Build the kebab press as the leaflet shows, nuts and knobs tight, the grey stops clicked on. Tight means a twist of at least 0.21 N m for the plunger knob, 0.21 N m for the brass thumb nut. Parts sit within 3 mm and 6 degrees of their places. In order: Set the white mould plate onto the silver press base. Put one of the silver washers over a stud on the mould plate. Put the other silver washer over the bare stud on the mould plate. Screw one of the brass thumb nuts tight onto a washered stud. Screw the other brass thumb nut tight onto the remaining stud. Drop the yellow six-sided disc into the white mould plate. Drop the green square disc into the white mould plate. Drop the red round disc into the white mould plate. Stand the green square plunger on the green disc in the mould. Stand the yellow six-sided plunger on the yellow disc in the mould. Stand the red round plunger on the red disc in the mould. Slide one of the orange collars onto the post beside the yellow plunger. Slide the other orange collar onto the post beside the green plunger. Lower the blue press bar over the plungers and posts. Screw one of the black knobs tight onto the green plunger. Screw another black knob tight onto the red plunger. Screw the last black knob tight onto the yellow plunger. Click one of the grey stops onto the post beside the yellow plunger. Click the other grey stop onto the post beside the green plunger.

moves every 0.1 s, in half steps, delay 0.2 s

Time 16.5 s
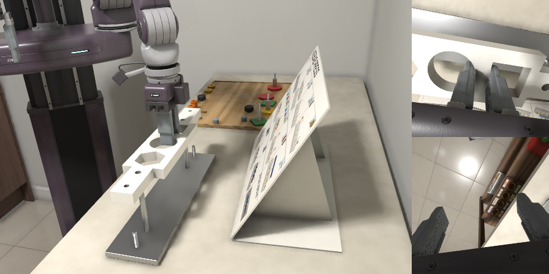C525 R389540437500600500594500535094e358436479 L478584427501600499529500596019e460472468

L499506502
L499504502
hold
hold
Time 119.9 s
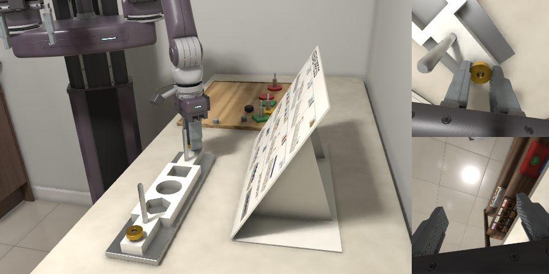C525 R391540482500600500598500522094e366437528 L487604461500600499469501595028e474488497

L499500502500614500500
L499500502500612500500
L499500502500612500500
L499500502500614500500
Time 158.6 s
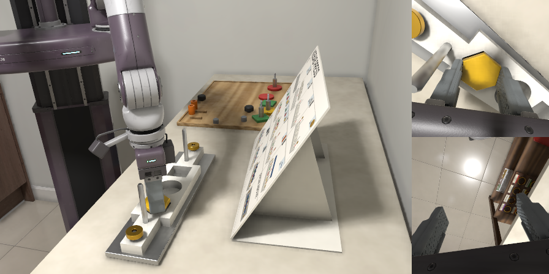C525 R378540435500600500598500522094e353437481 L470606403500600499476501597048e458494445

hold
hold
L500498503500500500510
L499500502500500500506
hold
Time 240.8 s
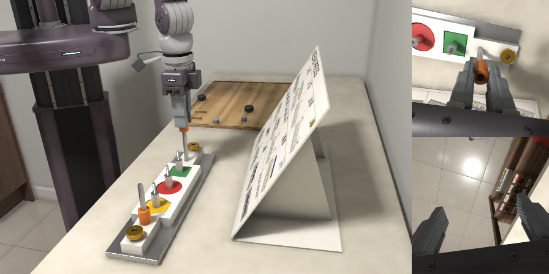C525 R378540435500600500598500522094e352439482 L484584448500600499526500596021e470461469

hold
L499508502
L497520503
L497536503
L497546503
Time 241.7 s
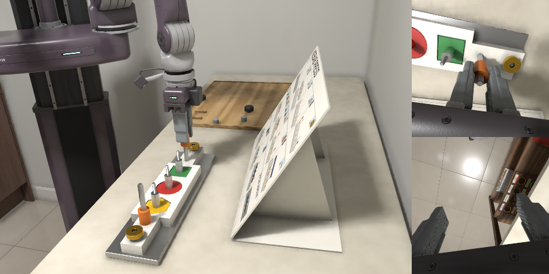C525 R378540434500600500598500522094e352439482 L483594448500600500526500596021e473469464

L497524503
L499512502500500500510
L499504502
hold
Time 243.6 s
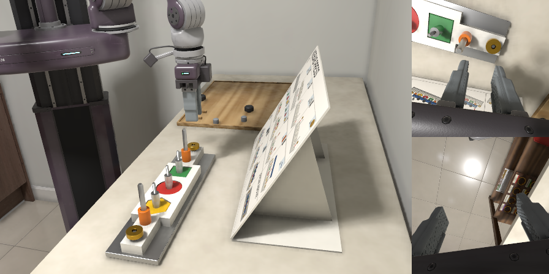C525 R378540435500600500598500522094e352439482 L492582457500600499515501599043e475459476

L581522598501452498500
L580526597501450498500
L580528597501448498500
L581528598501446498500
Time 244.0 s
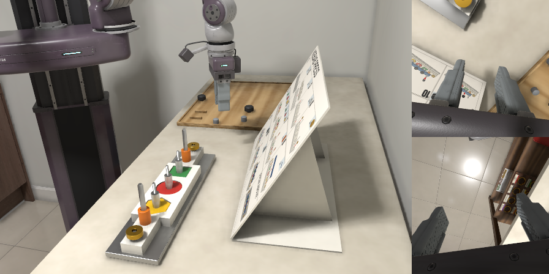C525 R379540435500600500598500522094e352439482 L509585477500600499483501599043e489461489

L583530597501444498500
L583530597503446497500
L580530597503448497500
L580530597501448498500
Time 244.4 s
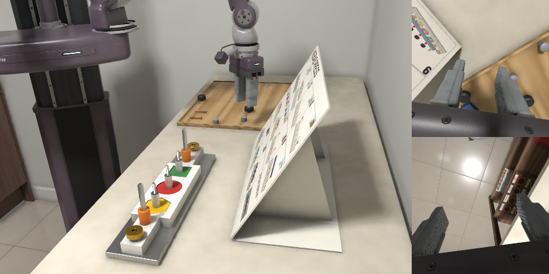C525 R379540435500600500598500522094e352439482 L527591497500600499448501585043e500469504

L581530598501450498500
L583528597501452498500
L581524595501456498500
L577520592503460497500
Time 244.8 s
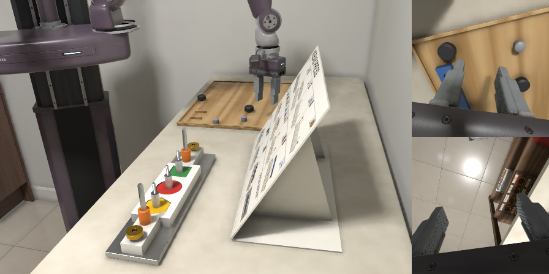C525 R378540435500600500598500522094e352439482 L544597517500600499420501561043e508480518

L570516583503466497500
L558512570501474498500
L546506554501480498500
L531502538501488498500
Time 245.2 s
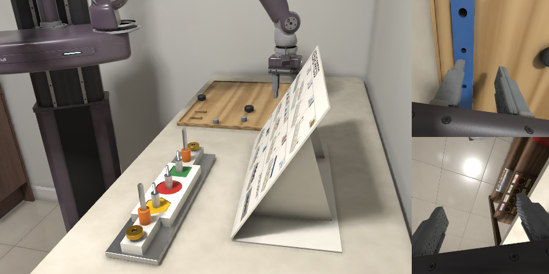C525 R379540435500600499598500522094e352439482 L560602536500600500407500536043e513493529

L519502524501492498500
L508500512
hold
hold
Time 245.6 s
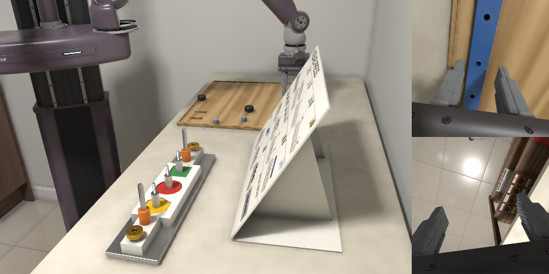C525 R379540435500600499598500522094e352439482 L567603544500600500403500526043e514501534

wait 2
L498498499
hold
L498498496
hold
L498498499
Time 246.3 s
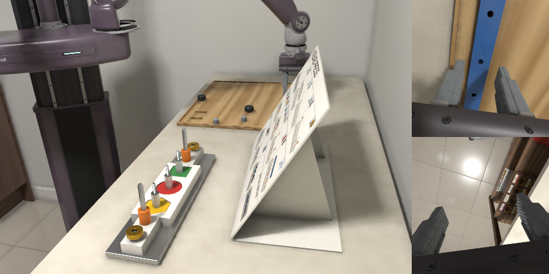C525 R379540435500600499598500522094e352439482 L568603545500600500403500525043e514502534

hold
L497500500
L497504500
L497508500
L497518500
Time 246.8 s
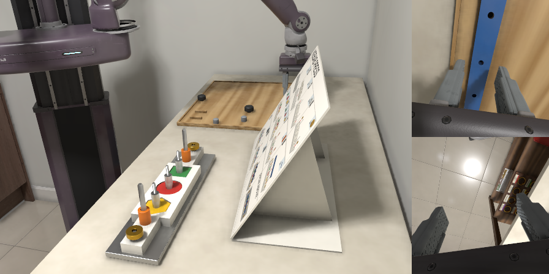C525 R378540435500600499598500522094e352439482 L568603545501600500403500525043e514502534

L497528500
L497532500
L500530500
L500520500
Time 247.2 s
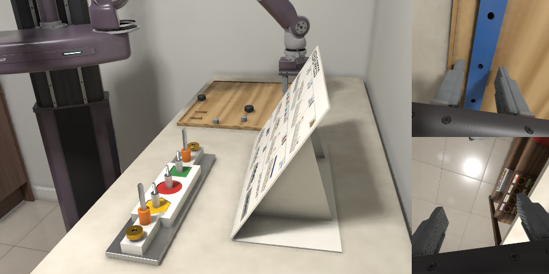C525 R378540435500600499598500522094e352439482 L568607545500600500403500525043e514506534

L498510499
L497502500
L497500500
hold
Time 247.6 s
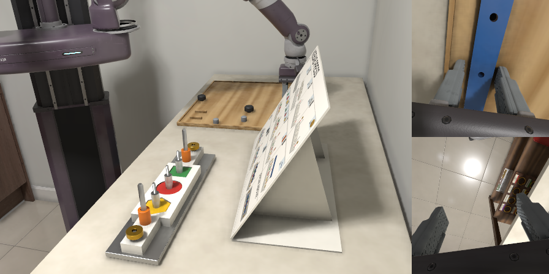C525 R379540435500600499598500522094e352439482 L568612545500600500403500525043e514511534

L498498499500500500460
L498498499500500500460
L497498500500500500471
hold
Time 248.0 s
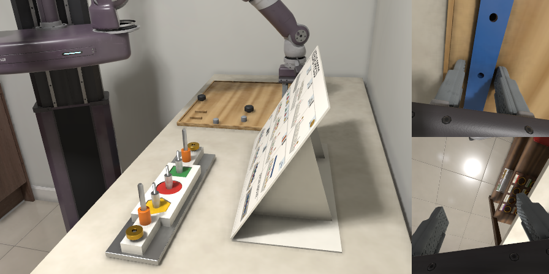C525 R378540435500600499598500522094e352439482 L568612545500600500403500525029e514511534

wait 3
L498486499
L496472499
L486454495
L468442488
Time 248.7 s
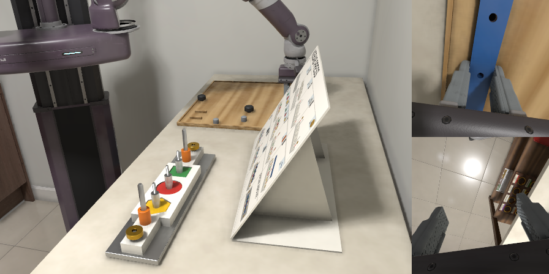C525 R379540435500600499598500522094e352439482 L568612545500600500403500525030e514510534

L444440467
L424446447
L413454432
L414460425
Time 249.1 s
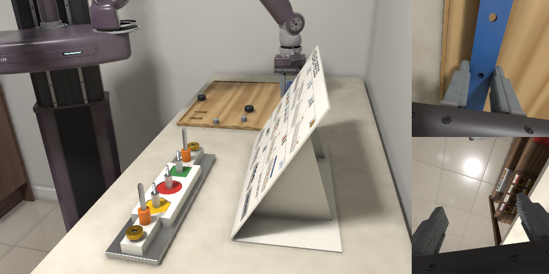C525 R379540435500600499598500522094e352439482 L562602542501600500403501525030e513495532

L418466420499502502500
L418470417
L420472416
L422474413
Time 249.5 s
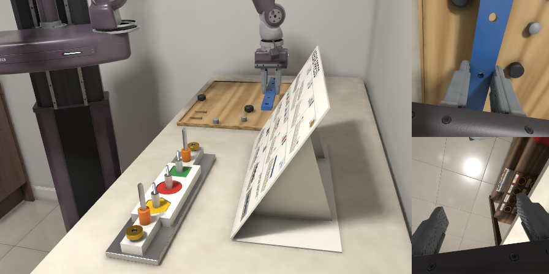C525 R378540435500600499598500522094e352439482 L545594526501600500403501526030e507478523

L424476411
L424478411
L425480410499502502500
L426480408
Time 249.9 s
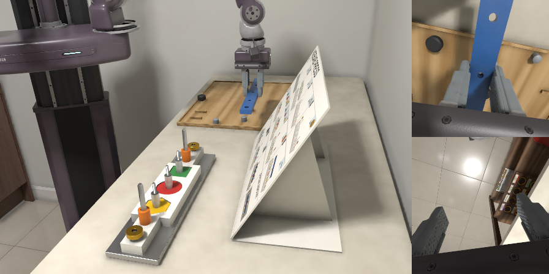C525 R378540435500600499598500522094e352439482 L529589508501600500403501526030e500468511

L426482408
Re500502500 L427484407e463480430
L430484407
L432484405499502502500
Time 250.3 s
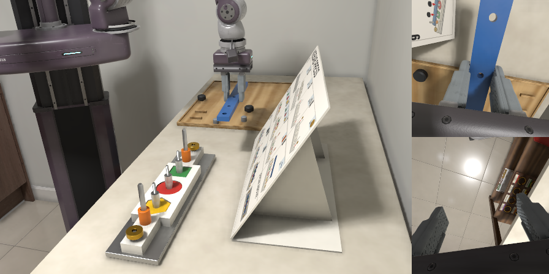C525 R379540435500600499598500522094e352439482 L514586489501600500404501527030e491462497

L432488405
L432488405
L434488402
L436488401
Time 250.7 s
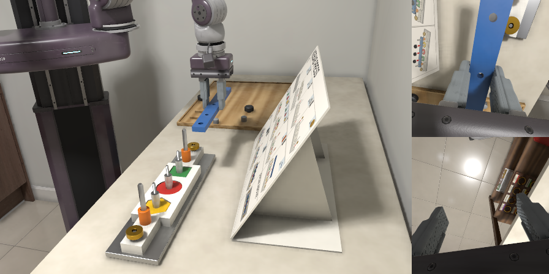C525 R379540435500600499598500522094e352439482 L500583469501600500404501527030e482459483

L437490399
L440492399
L444496397499502502500
L448498398
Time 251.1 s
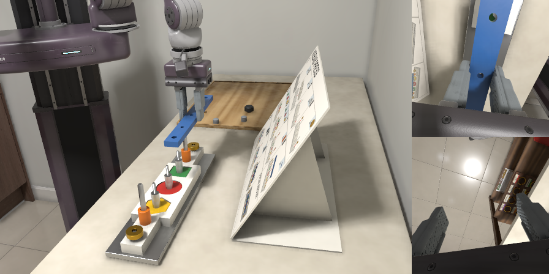C525 R378540435500600499598500522094e352439482 L487581448501600500404501527030e471460471

L459502408
L472504422
L485504444
L494502465
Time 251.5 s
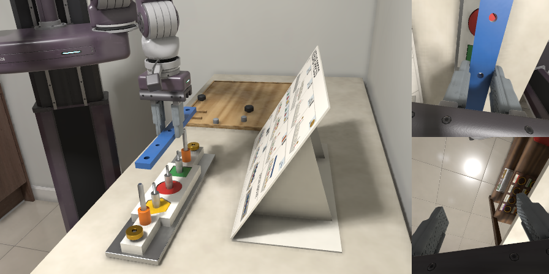C525 R378540434500600499598500522094e352439483 L477582428500600501404500528030e462464461

L499500483
L500498494498500499500
hold
hold
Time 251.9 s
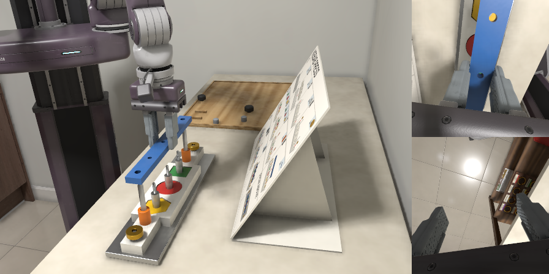C525 R378540435500600499598500522094e352439483 L475583419500600500404500528030e460468457

hold
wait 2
L499496504
hold
hold
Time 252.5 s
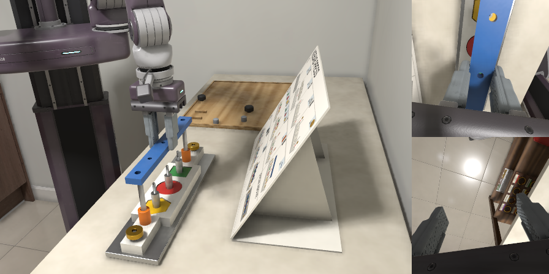C525 R378540435500600500598500522094e352439483 L475583419500600500404500528030e460468457

hold
L499500502499500502500
L500504503496500502500
L500508503495498503500
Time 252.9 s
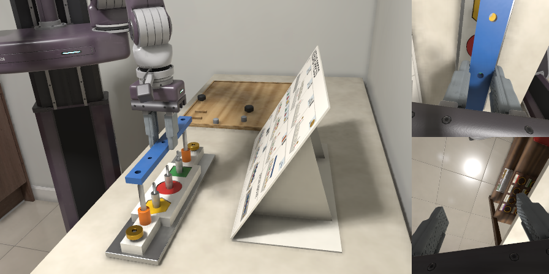C525 R378540435500600500598500522094e352439483 L475583419500600500404500528030e460468457

L500508500492498503500
L500508500493498505500
L499508502496498502500
L499510504
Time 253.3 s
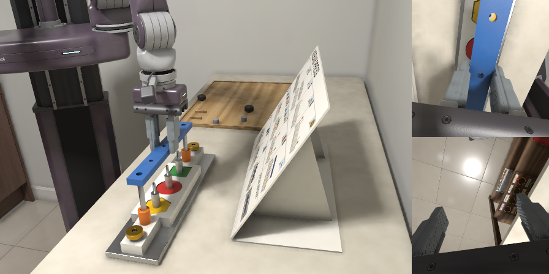C525 R378540435500600500598500522094e352439483 L475585419498600495404499527030e462469457

L499510504
L499508504
L499504504499500502500
L499500504
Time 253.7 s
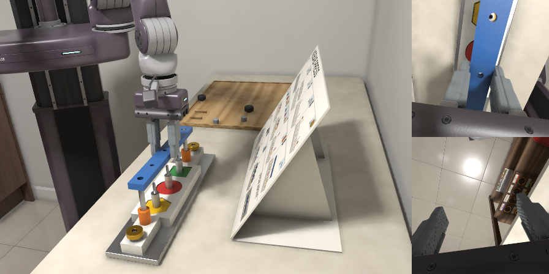C525 R378540434500600500598500522094e352439483 L475588419497600494404499527030e463470456

hold
hold
L499508504
L499518504
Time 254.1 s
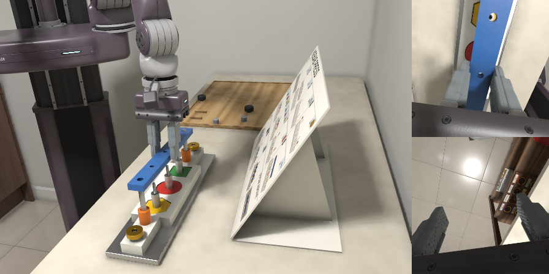C525 R378540435500600500598500522094e352439483 L475588419497600493404499527030e463471456

L499526504
L499528504
L499522504
L499512504
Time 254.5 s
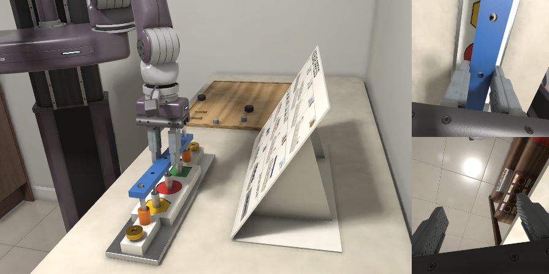C525 R378540435500600500598500522094e352439483 L475593419497600493404499527030e463474455

hold
hold
hold
L499504504
L499510504
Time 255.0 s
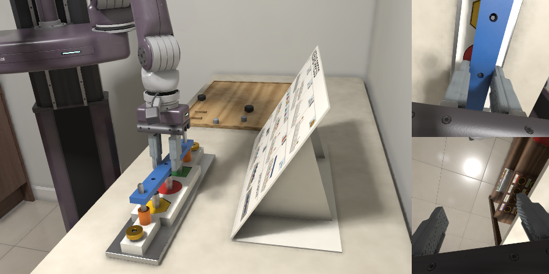C525 R378540435500600500598500522094e352439483 L475595419497600493404499527030e464476454

L499516504
L500518506
L499516504
L499510504
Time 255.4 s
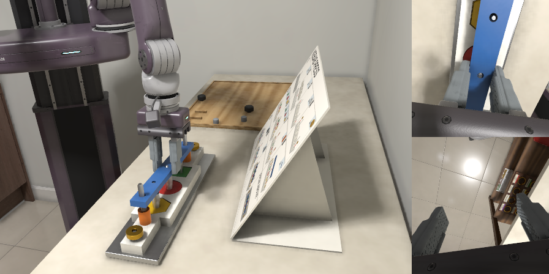C525 R378540435500600500598500522094e352439483 L475597419497600494404499527030e464478453

hold
hold
hold
L499506504500498500510
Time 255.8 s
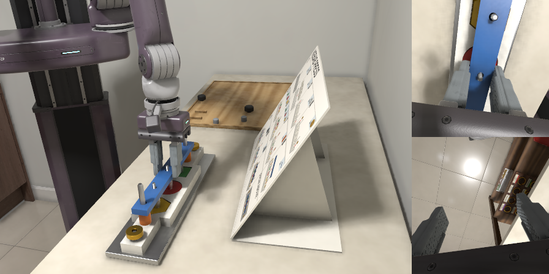C525 R378540435500600499598500522094e352439482 L475599419498600494404499527030e464480452

hold
L499504502
L500498500499500502500
hold
hold
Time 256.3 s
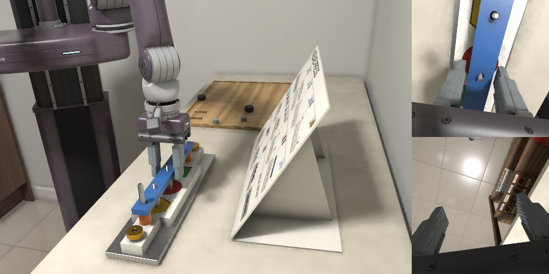C525 R378540435500600500598500522094e352439482 L475600419498600494404499526040e464480452

hold
L499488502
L497474503
L501458508500506500500
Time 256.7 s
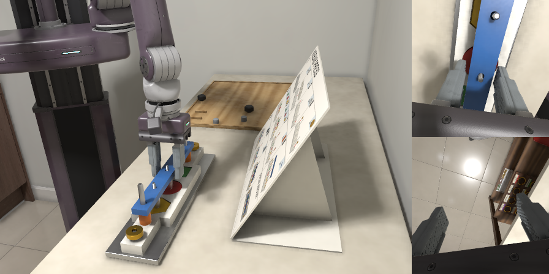C525 R378540435500600499598500522094e352439483 L475600419497600494404499527040e465480452

L504446520500512500500
L518444543500528500500
L534448567501546498503
L549458583503562500500
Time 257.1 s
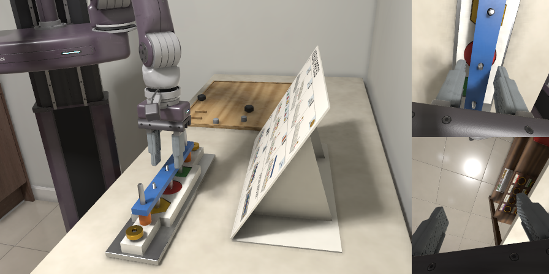C525 R378540435500600500598500522094e352439483 L476592421497600493405499531040e464474455

L558468588503572500500
L562478590503576500500
L564484585501576498500
L562488581501578498500
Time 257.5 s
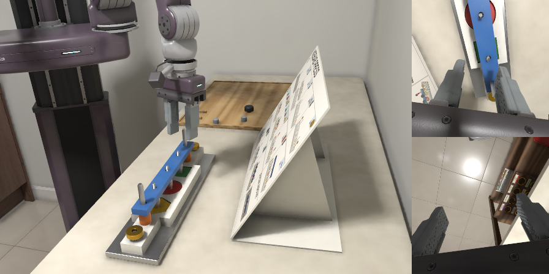C525 R378540435500600500598500522094e352439482 L485583436495600496425499566043e470464466

L559492578503578497500
L559494576503578497500
L558496573501576498500
L558500570500576497500
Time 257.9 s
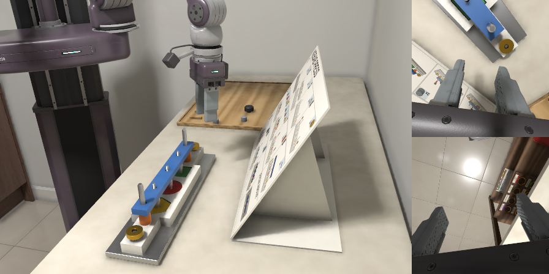C525 R378540435500600500598500522094e352439482 L499581453495600499472500596043e479462476

L558502570500578497500
L560504568501578496500
L561506570500578497500
L562510568500578497500
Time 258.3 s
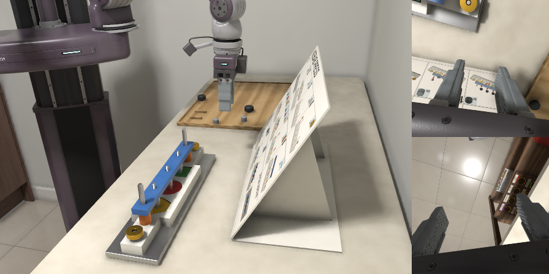C525 R379540435500600500598500522094e352439482 L511581468496600501527500596043e486462485

L562512568500578497500
L562516568500576497500
L567520569500576497500
L570528569500578497500
